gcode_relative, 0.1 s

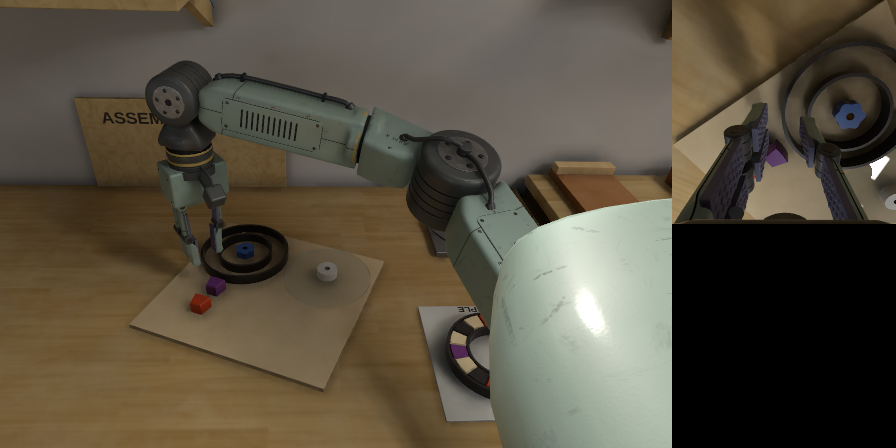R 682 428 61, 0 0 -100, 55 -83 0, 29. Base. Camera 44 261 543, 82 -5 -57, -4 -100 3

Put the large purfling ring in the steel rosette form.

G91 G1 X0.3 Y0.1 Z-0.5
